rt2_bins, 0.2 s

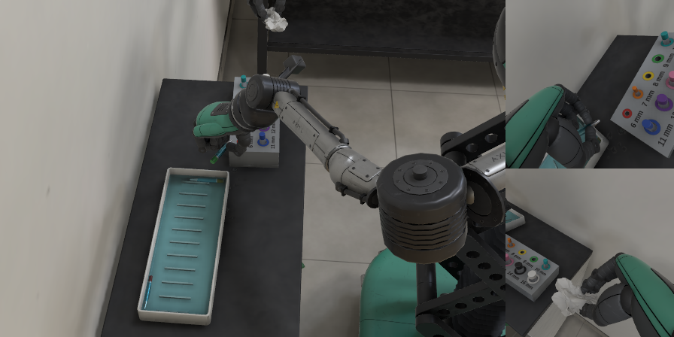R 506 -243 118, -9 36 -93, 96 26 1, 8, tips 10 29 125, 24 52 126, 9 52 128, -10 43 56, -22 42 51. L 542 88 71, -1 -1 -100, -91 40 1, 0, tips 18 -37 106, 19 -55 108, 7 -44 64, -10 -42 58, -22 -41 52. Base. Camera 385 898 960, 9 -65 -75, -99 -13 0

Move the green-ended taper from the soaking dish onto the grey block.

0 128 128 128 128 128 128 255 128 128 128 128 128 128 128 128 128 128 128 128 128 128 128 125 113 127 128 128 186 255 128 128 128 128 128 128 128 128 128 128 128 128 128 128 128 128 128 128
